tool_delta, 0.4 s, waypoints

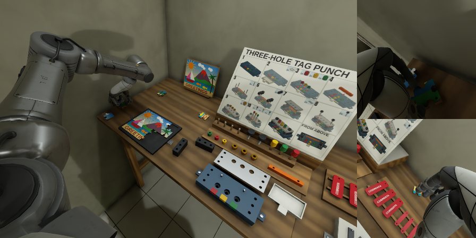R 576 335 93, 0 100 0, 34 0 94, 104, tips 9 -10 133, 25 112 135, 7 113 135, -11 113 131. L -297 507 672, 0 100 0, 92 0 40, 20, tips 15 -24 123, 18 -74 124, 7 -47 69, -11 -45 61. Base. Head 28 42. Camera 1384, 0 67 74, 100 0 0

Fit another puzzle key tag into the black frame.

R500500500500500500500t500500500 L483507499499501546485t501489498i501510497m500499499r499499499 B500500500 E499500
